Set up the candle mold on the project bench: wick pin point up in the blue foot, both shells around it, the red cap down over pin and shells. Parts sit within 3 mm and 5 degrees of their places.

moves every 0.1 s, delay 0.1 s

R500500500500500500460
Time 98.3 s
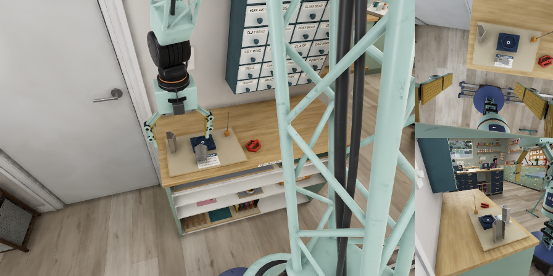C546 R476631372500600500597500526176e513452312

R504501506500502500460
R510501514500504500460
R519502527500508500500
R527503538500513500460
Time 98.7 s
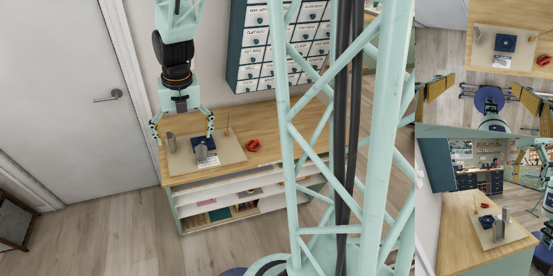C546 R481632378500600500598500520152e515453316

R533504546500518500460
R535503550501521499460
R536502551501523499460
R537503551501523499460
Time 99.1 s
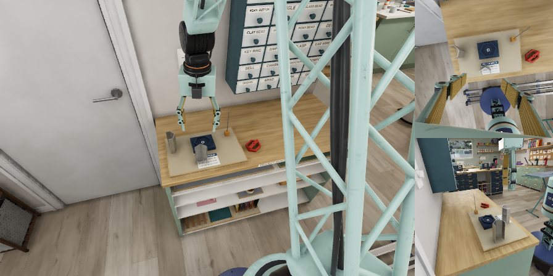C546 R495633399499600498599501489094e522458329

R537503552502523498462
R536502552502523498500
R536503551502523498500
R537504552502523498500
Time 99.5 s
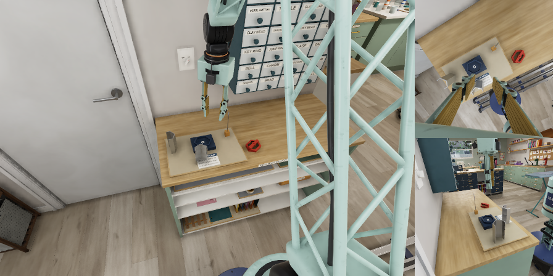C546 R511634422499600498590500456056e530465343

R535506549502522498500
R532508546503519498500
R526509537503515499500
R517509524502510499500
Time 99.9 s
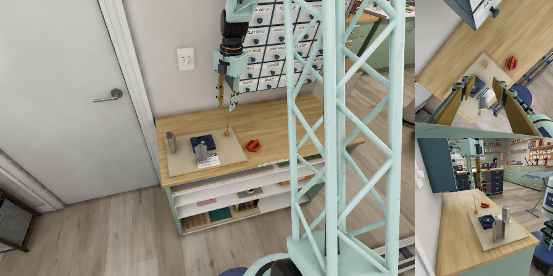C546 R525637441499600498573500432056e537474355

R509507513
R503503505
R500500501502500499500
hold
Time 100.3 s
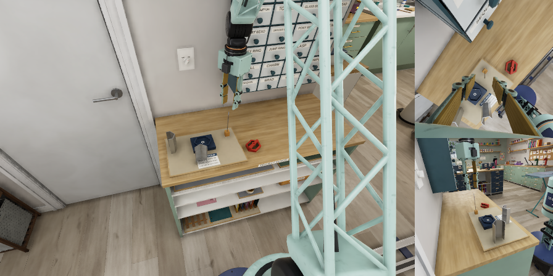C546 R527639445499600499571500429056e538476358

R500500500501500499500
hold
R500502499
R500510499
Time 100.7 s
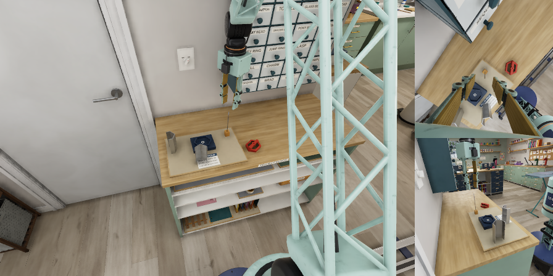C546 R527639445500600500571500429056e537475358

R500519498
R501530496
R502536494500500500470
R502539496
